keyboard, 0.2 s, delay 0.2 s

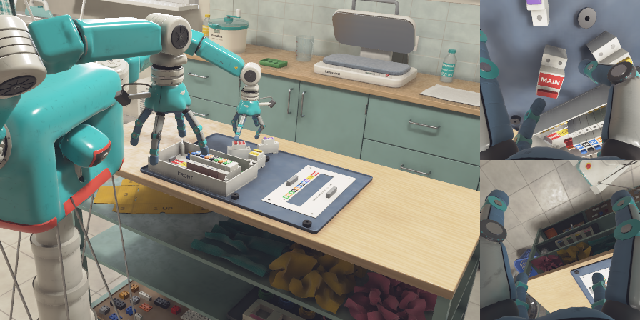R -125 388 938, 0 100 0, 25 0 97, 126, tips 0 -73 123, 72 0 123, 0 72 123, -72 0 123. L 48 655 1705, -2 100 -3, 92 1 -40, 56, tips 0 35 123, 93 0 111, 0 -35 123, -96 0 109. Base. Camera 756, 1 40 91, 100 -4 0

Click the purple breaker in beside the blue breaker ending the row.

L> d28 f1 w19 k2 q16
